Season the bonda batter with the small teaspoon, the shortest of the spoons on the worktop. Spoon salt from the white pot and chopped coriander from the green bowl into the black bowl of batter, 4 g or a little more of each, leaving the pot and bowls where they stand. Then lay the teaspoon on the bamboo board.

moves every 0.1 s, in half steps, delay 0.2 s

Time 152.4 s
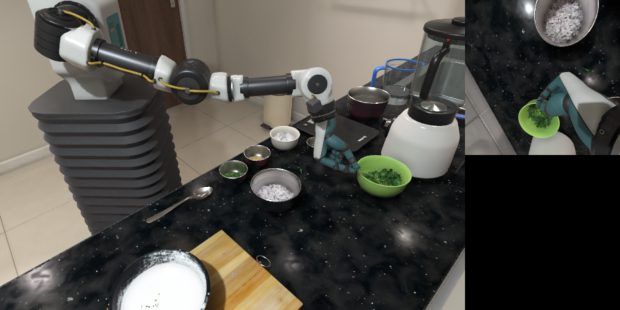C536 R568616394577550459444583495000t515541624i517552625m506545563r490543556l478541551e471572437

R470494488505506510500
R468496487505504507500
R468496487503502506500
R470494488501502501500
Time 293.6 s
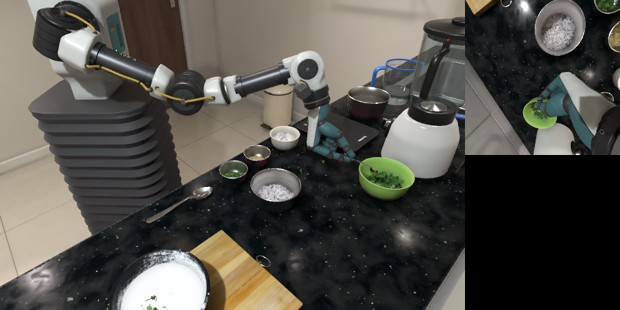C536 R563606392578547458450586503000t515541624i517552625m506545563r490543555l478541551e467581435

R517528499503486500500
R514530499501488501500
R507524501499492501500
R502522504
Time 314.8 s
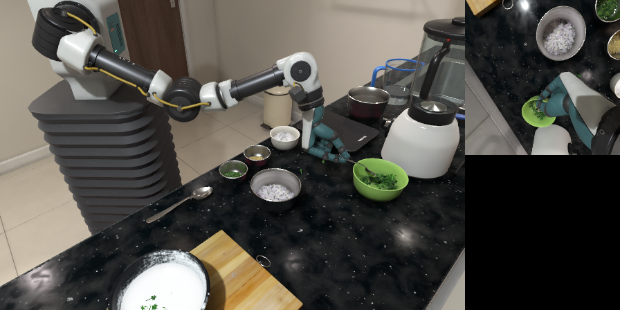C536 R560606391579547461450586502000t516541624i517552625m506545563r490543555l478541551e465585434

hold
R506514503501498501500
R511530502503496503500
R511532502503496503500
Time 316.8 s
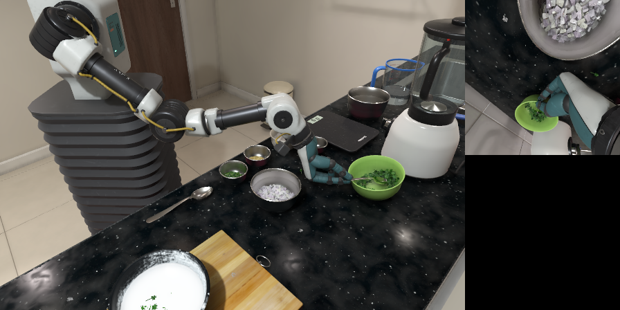C536 R564624392592521467483597515000t516541624i517552625m506545563r490543555l478541551e452601431

R493502502526506481500
R497496503512504475500
R500490503500502470500
R499478504497502468500
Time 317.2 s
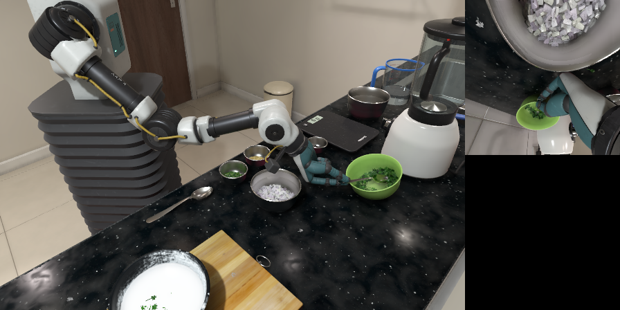C536 R564625392593513466498595532000t516541624i517552625m506545563r490543555l478541551e447605428

R496464504499504469500
R493458507491510475500
R492460509479516481500
R493462510474518484500
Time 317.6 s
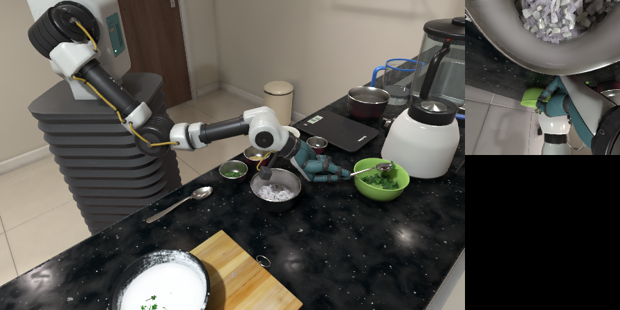C536 R563619392592494462518594529000t516541624i517552625m506545563r490543555l478541551e441610429

R493466510474518487500
R496478507481510491500
R497488506
R499496501499502499500
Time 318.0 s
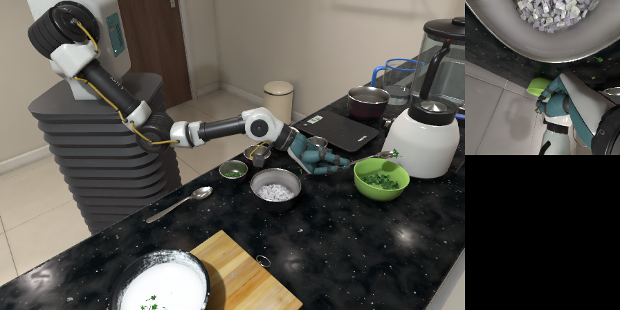C536 R562612394587479455529595511000t516541624i517552625m506545563r490543555l478541551e440611436

R499496501
hold
hold
hold
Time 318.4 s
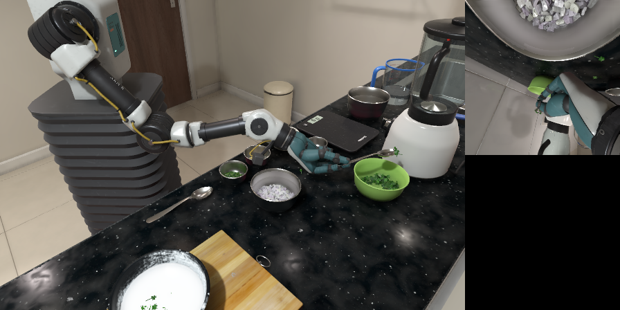C536 R562612393586478454530595511000t516541624i517552625m506545563r490543555l478541551e440611436

hold
hold
hold
R494488500498500523500
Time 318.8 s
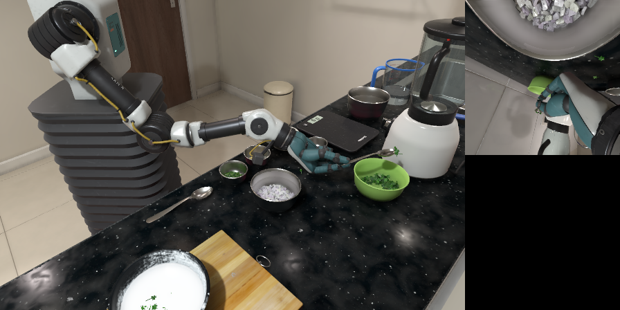C536 R562612393586478454530595511000t516541624i517552625m506545563r490543555l478541551e440611436

R492480500496498545500
R492472503495496555500
R492476503495498558500
R492476500495498558500
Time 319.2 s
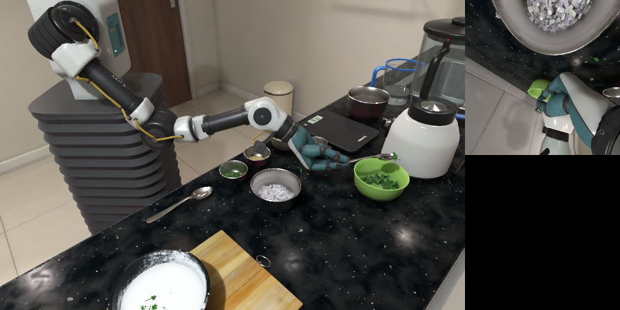C536 R561610393590503456501600508000t516541624i517552625m506545563r490543555l478541551e446607436

R494476500497498560500
R494476500498500558500
R494476500496500554500
R494484500497500535500
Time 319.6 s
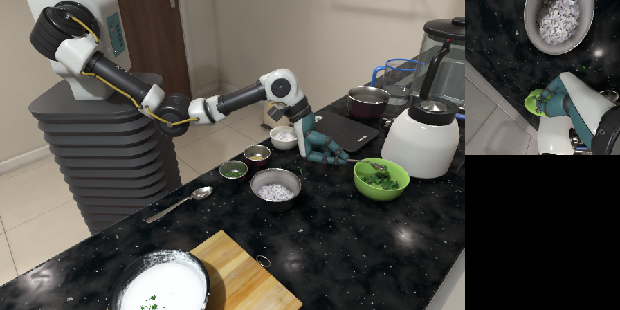C536 R560608393584533457466594505000t516541624i517552625m506545563r490543555l478541551e459593436

R496490502
hold
hold
hold
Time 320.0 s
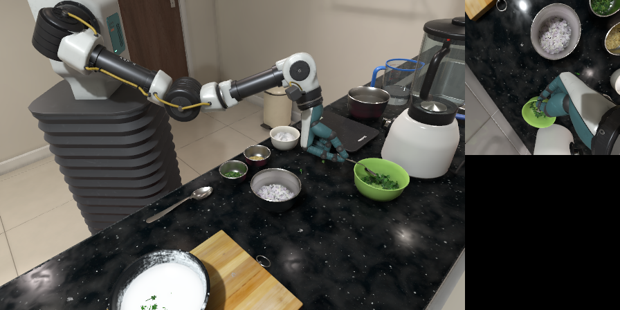C536 R559607393578545456451587504000t516541624i517552625m506545563r490543555l478541551e464586436

hold
hold
hold
hold
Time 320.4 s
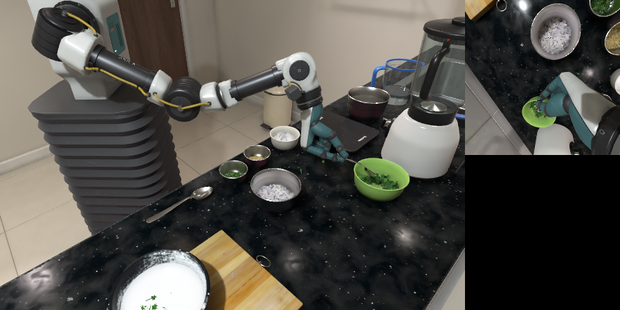C536 R559607393578545456452587504000t516541624i517552625m506545563r490543555l478541551e464586436

hold
hold
hold
hold
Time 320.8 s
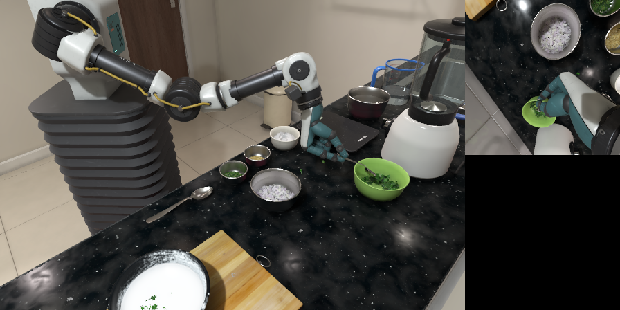C536 R559607393578545456452587504000t516541624i517552625m506545563r490543555l478541551e464586436

hold
R500498503499500501500
R510510504499502507500
R520522505498502514500
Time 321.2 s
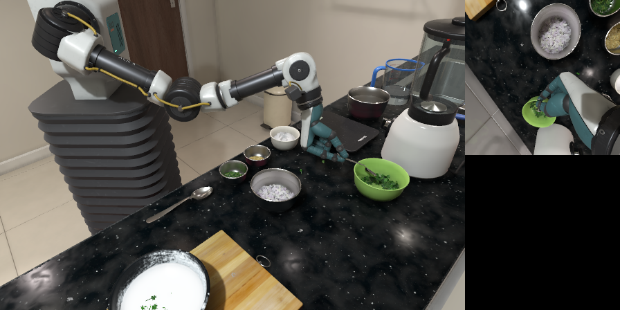C536 R560607393578545456451587504000t516541624i517552625m506545563r490543555l478541551e464586436

R516526504499502513500
R507522504
R500522503500500503500
R500520503
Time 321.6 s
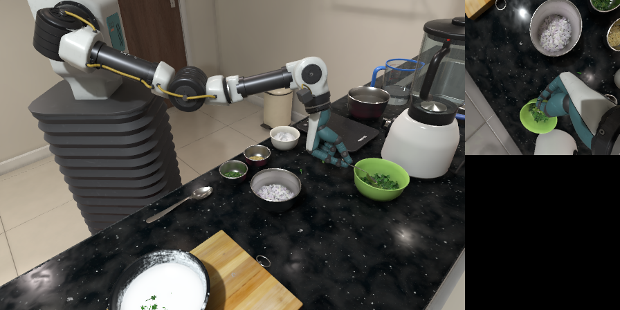C536 R563612393573551455445583504000t516541624i517552625m506545563r490543555l478541551e468579436

R503520503500500497500
R510518504501500490500
R513520504502500486500
R513518504502500483500
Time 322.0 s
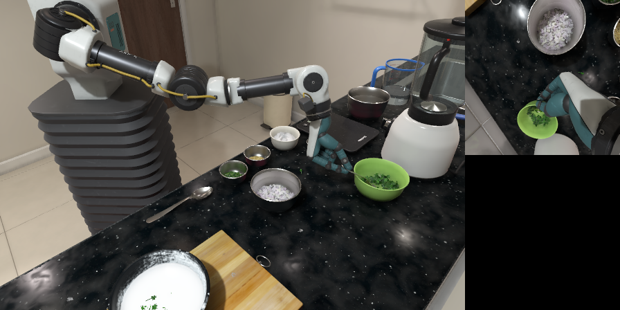C536 R564617393574549455447584504000t516541624i517552625m506545563r490543555l478541551e468579436

R513514504501500482500
R511512502502500480500
R503514503503498476500
R492514500503500467500
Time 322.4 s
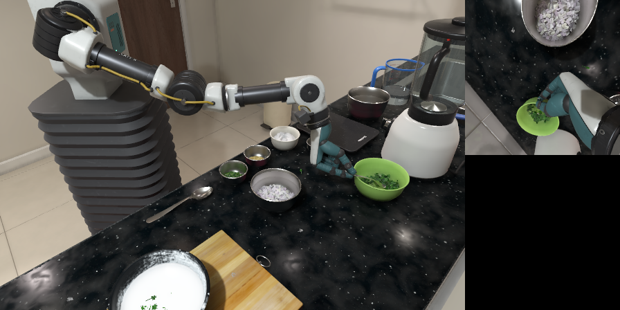C536 R568621394580540455457590506000t516541624i517552625m506545563r490543555l478541551e466583436

R480516501507502463500
R480514501511502464500
R483512501517502467500
R486510503520504470500
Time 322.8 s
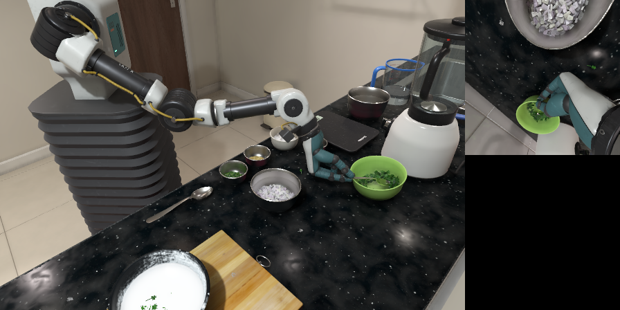C536 R566624393587523456479597511000t516541624i517552625m506545563r490543555l478541551e456597436

R489506503520506470500
R494500503516504471500
R500490503507502471500
R503482503499500472500
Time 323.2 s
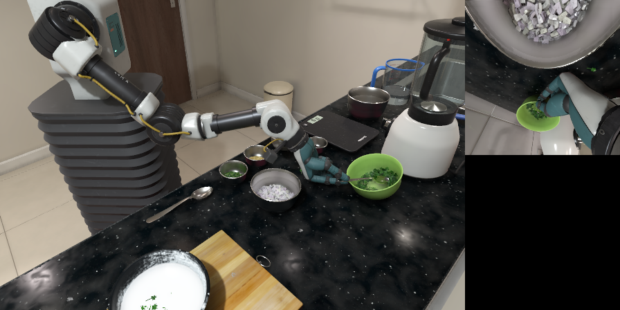C536 R564625393589511456501597524000t516541624i517552625m506545563r490543555l478541551e448605434

R501478501485500475500
R497472500475500480500
R492454503477502481500
R487436505485504481500
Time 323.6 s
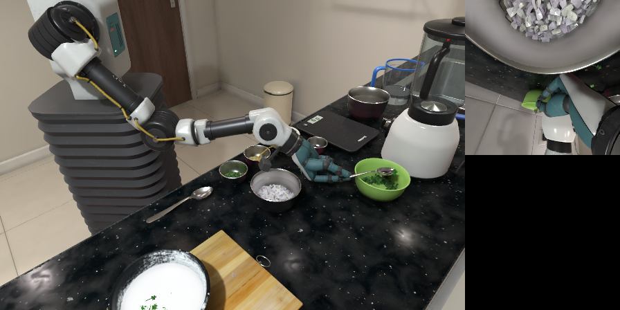C536 R564621393589492456517597517000t516541624i517552625m506545563r490543555l478541551e444608435

R489448503494502486500
R494474503
hold
hold
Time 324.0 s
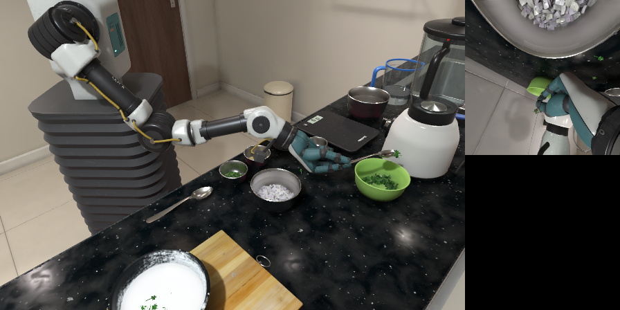C536 R563612394587481455526596511000t516541624i517552625m506545563r490543555l478541551e441610436

R497498503
hold
hold
hold
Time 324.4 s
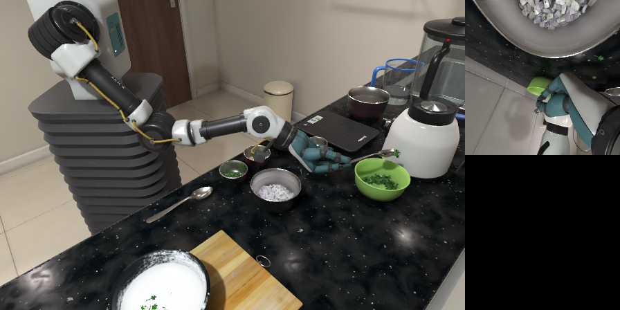C536 R563612394587481455526596511000t516541624i517552625m506545563r490543555l478541551e441610436

R499496501
hold
hold
hold
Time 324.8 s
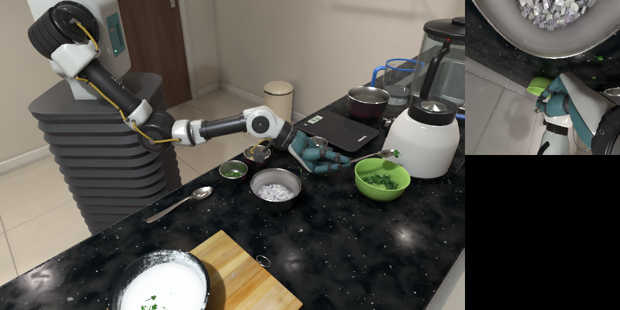C536 R563612394587481455526596511000t516541624i517552625m506545563r490543555l478541551e441610436

hold
hold
hold
R474488495499510499500
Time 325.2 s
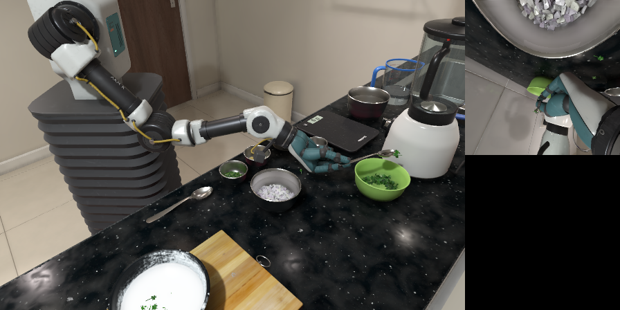C536 R563612394587481455526596511000t516541624i517552625m506545563r490543555l478541551e441610436

R449482488500522497500
R424474482501532499500
R410468477501538499500
R398466471500544497500
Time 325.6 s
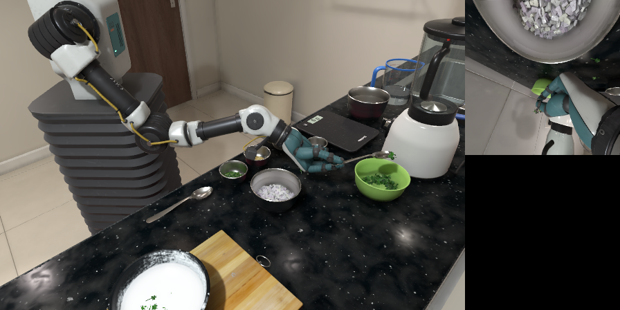C536 R554610391581481445528596508000t516541624i517552625m506545563r490543555l478541551e437613438

R390466466500548497500
R387472460500552497500
R388478456500554497500
R389488452500556497500
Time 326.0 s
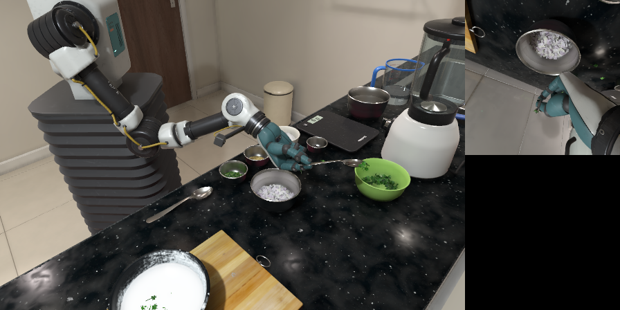C536 R532604383560480422530595499000t516541624i517552625m506545563r490543555l478541551e429618440

R389492449499558499500
R390494445500560500500
R392498443500558500500
R394502438500558500500
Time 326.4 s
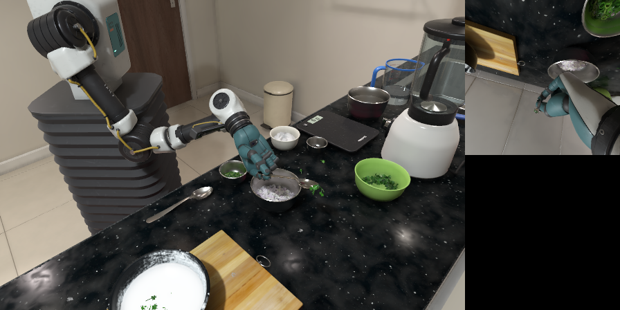C536 R509603371526480405528595488000t516541624i517552625m506545563r490543555l478541551e425620436

R397508435499558499500
R401512427499558499500
R404518424500558500500
R409518424501556493500
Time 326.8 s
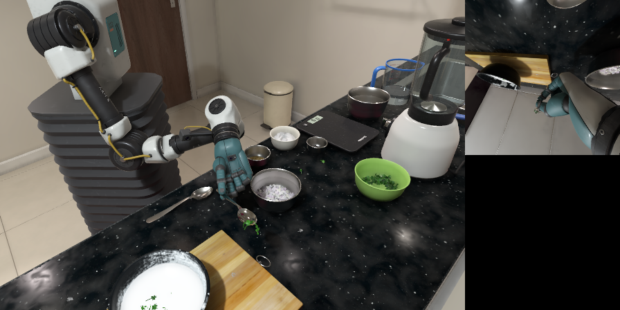C536 R487605358487480403522595477000t516541624i517552625m506545563r490543555l478541551e422619423

R419518428502550483500
R444512446504538460500
R472506469503522438500
R495500490500510424500
